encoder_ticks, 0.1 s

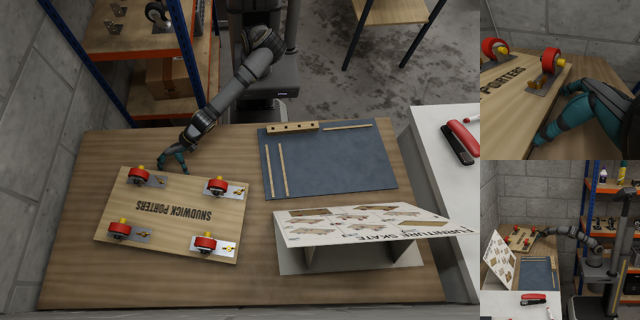R joints -17 52 -59 90 26 17 81, 575 -310 17, 62 -11 -77, -21 -98 -3, 81, tips 16 -12 103, 20 90 104, 6 91 105. Torso joints 411. Base. Camera 973 -34 890, -44 -4 -90, 1 100 -5
1855,2637,1374,3071,2338,2247,2972,81,16,-12,103,20,90,104,6,91,105,411,0,0,2048

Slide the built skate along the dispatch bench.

1916,2663,1428,2980,2352,2240,2954,75,23,-11,103,27,79,107,5,89,105,411,0,0,2048
